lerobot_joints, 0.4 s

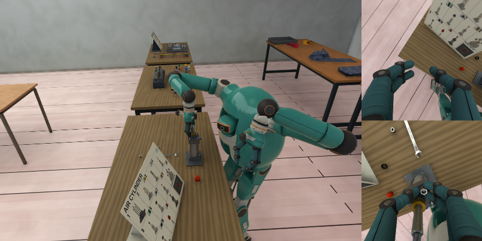R joints 103 53 -73 121 -76 89 43, 342 -75 186, 1 -1 -100, -68 -73 0, 8, tips 0 -13 145, 12 11 146, -12 13 146. L joints 131 121 -88 127 -77 94 -47, 332 422 336, 42 8 -91, 16 -99 -2, 30, tips 0 24 146, 12 -23 147, -12 -23 147. Torso joints 481. Base. Camera 778 974 940, -30 -81 -51, -93 36 -3
{"right_j1.pos": 103.3, "right_j2.pos": 52.6, "right_j3.pos": -72.6, "right_j4.pos": 121.0, "right_j5.pos": -76.2, "right_j6.pos": 88.7, "right_j7.pos": 43.4, "right_grip.pos": 6, "right_thumb_x.pos": 0.0, "right_thumb_y.pos": -12.6, "right_thumb_z.pos": 145.1, "right_index_x.pos": 11.5, "right_index_y.pos": 11.5, "right_index_z.pos": 146.5, "right_middle_x.pos": -11.5, "right_middle_y.pos": 13.2, "right_middle_z.pos": 145.8, "left_j1.pos": 130.7, "left_j2.pos": 120.5, "left_j3.pos": -88.4, "left_j4.pos": 127.2, "left_j5.pos": -77.4, "left_j6.pos": 93.7, "left_j7.pos": -47.4, "left_grip.pos": 24, "left_thumb_x.pos": 0.0, "left_thumb_y.pos": 24.2, "left_thumb_z.pos": 145.6, "left_index_x.pos": 11.5, "left_index_y.pos": -23.2, "left_index_z.pos": 146.6, "left_middle_x.pos": -11.5, "left_middle_y.pos": -23.0, "left_middle_z.pos": 146.6, "t1.pos": 480.6, "forward.pos": 0.0, "left.pos": 0.0, "turn_left.pos": 0.0}

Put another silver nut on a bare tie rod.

{"right_j1.pos": 106.6, "right_j2.pos": 53.5, "right_j3.pos": -70.4, "right_j4.pos": 118.1, "right_j5.pos": -71.7, "right_j6.pos": 91.6, "right_j7.pos": 45.2, "right_grip.pos": 16, "right_thumb_x.pos": 0.0, "right_thumb_y.pos": -18.4, "right_thumb_z.pos": 145.1, "right_index_x.pos": 11.5, "right_index_y.pos": 17.8, "right_index_z.pos": 146.5, "right_middle_x.pos": -11.5, "right_middle_y.pos": 18.1, "right_middle_z.pos": 146.8, "left_j1.pos": 130.7, "left_j2.pos": 120.5, "left_j3.pos": -88.4, "left_j4.pos": 127.2, "left_j5.pos": -77.4, "left_j6.pos": 93.6, "left_j7.pos": -47.4, "left_grip.pos": 24, "left_thumb_x.pos": 0.0, "left_thumb_y.pos": 24.8, "left_thumb_z.pos": 145.8, "left_index_x.pos": 11.5, "left_index_y.pos": -23.3, "left_index_z.pos": 146.5, "left_middle_x.pos": -11.5, "left_middle_y.pos": -22.7, "left_middle_z.pos": 146.7, "t1.pos": 480.7, "forward.pos": 0.0, "left.pos": 0.0, "turn_left.pos": 0.0}
